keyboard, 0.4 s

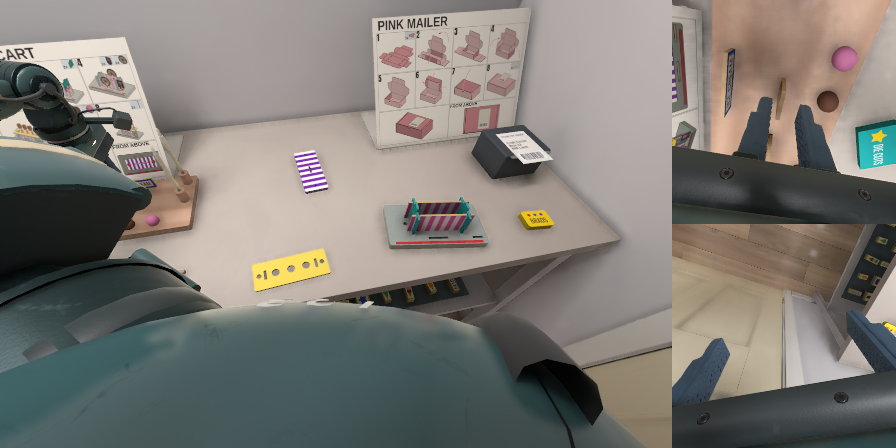R 442 135 14, 0 100 0, -67 0 74, 110. L -451 400 399, 0 100 0, 19 0 -98, 23. Base. Head 31 53. Camera 1278, 0 80 61, 100 0 0

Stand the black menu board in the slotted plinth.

L> a1 f22 w2 x8
